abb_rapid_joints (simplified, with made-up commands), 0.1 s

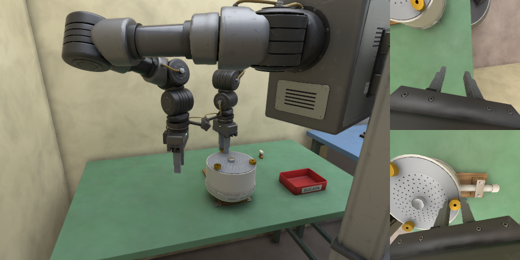R joints 91 -9 -122 95 -57 -2 -65, 416 24 178, 0 0 -100, 98 -19 0, 24. L joints 92 47 -118 136 -70 -18 -140, 347 298 227, 0 0 -100, -69 72 0, 42. Torso joints 914. Base. Camera -210 676 596, 73 -58 -35, -62 -78 0
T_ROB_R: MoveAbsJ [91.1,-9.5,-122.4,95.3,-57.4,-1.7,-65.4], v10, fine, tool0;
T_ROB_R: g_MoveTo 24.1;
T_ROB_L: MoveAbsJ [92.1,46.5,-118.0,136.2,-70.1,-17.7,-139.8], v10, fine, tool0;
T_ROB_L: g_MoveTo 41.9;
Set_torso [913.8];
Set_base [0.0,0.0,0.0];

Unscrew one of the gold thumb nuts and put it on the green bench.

T_ROB_R: MoveAbsJ [91.1,-9.6,-122.7,95.0,-57.2,-1.5,-95.5], v20, fine, tool0;
T_ROB_R: g_MoveTo 0.3;
T_ROB_L: MoveAbsJ [92.0,46.5,-118.0,136.1,-70.1,-17.7,-139.9], v10, fine, tool0;
